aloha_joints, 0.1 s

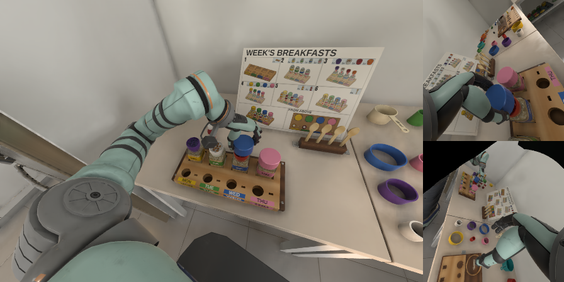R joints 123 91 -83 42 -111 151 46, 466 -514 1185, 0 0 -100, 39 92 0, 64, tips 12 1 105, 18 78 105, 4 78 105. L joints 53 54 -17 139 107 -115 67, 413 135 951, 0 0 -100, -71 70 0, 52, tips 13 -8 105, 18 -72 105, 3 -72 105. Torso joints 169. Base. Head 33 40. Camera 179 45 1278, 48 42 -77, 53 -84 -12
[0.927, 0.936, -0.295, 2.419, 1.875, -2.003, 1.178, 0.64, 0.013, -0.008, 0.105, 0.018, -0.072, 0.105, 0.003, -0.072, 0.105, 2.152, 1.587, -1.455, 0.731, -1.944, 2.627, 0.804, 0.79, 0.012, 0.001, 0.105, 0.018, 0.078, 0.105, 0.004, 0.078, 0.105, 0.169, 0.000, 0.000, 0.000, 0.578, 0.702]

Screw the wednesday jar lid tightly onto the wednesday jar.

[0.921, 0.932, -0.298, 2.419, 1.868, -2.000, 1.174, 0.46, 0.014, -0.024, 0.103, 0.017, -0.061, 0.105, 0.004, -0.065, 0.104, 2.152, 1.587, -1.455, 0.730, -1.944, 2.628, 0.804, 0.80, 0.012, 0.001, 0.105, 0.018, 0.078, 0.105, 0.004, 0.078, 0.105, 0.169, 0.000, 0.000, 0.000, 0.578, 0.702]
